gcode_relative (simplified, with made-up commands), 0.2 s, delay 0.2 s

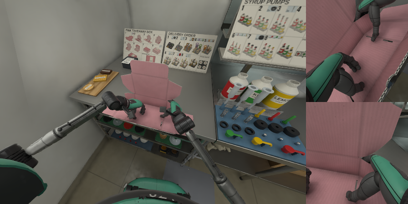R 506 -5 27, 37 49 -79, 92 -31 24, 74, tips 16 3 124, 21 92 125, 4 92 125, -13 92 122, -27 90 109. L 455 146 17, 1 0 -100, -81 58 -1, 35, tips 14 -22 124, 24 -71 126, 7 -72 125, -9 -40 66, -21 -40 59. Base. Head 7 42. Camera 115 15 508, 68 9 -73, 12 -99 -1

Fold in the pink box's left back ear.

T1 G91 G1 X2.2 Y-0.7 Z1.0 A0.0 B0.0 C0.0 S95.5
T1 M100 (thumb) -0.1 -0.9 -0.5
T1 M100 (index) 0.6 1.3 -0.8
T2 G91 G1 X0.1 Y0.2 Z-0.6 A0.0 B0.0 C0.0 S33.7
T2 M100 (index) 0.2 -0.7 -0.9
